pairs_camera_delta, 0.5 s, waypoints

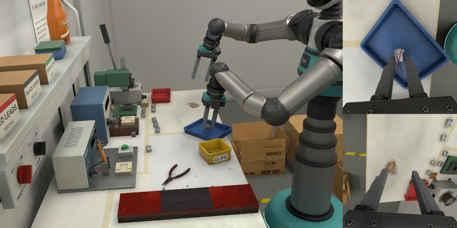R 125 -159 1581, -26 86 44, -95 -15 -26, 50. L 142 47 1407, -13 87 48, 99 6 15, 20. Camera 1411, -5 -91 -40

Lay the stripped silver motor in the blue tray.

R: position x=+0 y=+0 z=+0 | L: position x=+1 y=+14 z=+6 rotation rx=+0.1 ry=+0.0 rz=+0.1 grip=-10
